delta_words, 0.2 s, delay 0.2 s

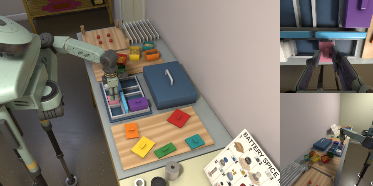R -151 996 993, 0 100 1, 28 1 -96, 32. Base. Camera 1082, 0 70 71, 100 1 0

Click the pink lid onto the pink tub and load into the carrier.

R right 11 up 18 near 12 open 1
